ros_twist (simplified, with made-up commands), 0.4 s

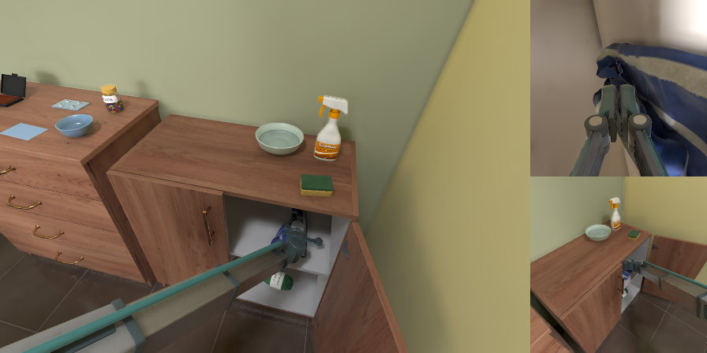R 933 -406 486, 93 0 -37, -37 12 -92, 2. Base. Camera 180 -399 1360, 74 14 -65, 22 -98 3

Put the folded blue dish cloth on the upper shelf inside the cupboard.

twist: {linear: {x: -0.002, y: 0.000, z: 0.001}, angular: {x: 0.00, y: 0.00, z: 0.00}}
gripper: {position: 0.000}
cmd_vel: {linear: {x: 0.000, y: 0.000}, angular: {z: 0.000}}
